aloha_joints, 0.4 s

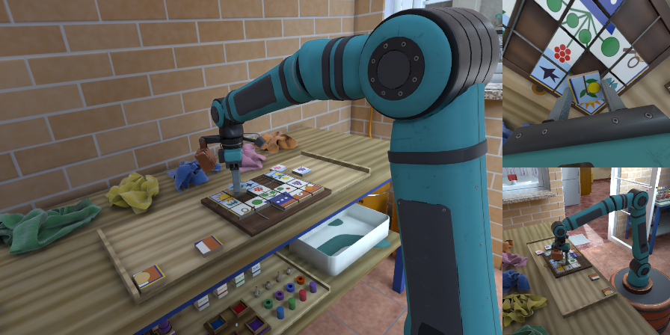R joints 2 7 100 0 73 -60, 715 -18 78, 0 0 -100, -85 53 1, 53. Camera -20 380 457, 79 -49 -37, -55 -83 -9
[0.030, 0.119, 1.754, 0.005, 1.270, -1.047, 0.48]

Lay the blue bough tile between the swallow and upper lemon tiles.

[0.181, 0.211, 1.652, 0.005, 1.279, -1.741, 0.39]
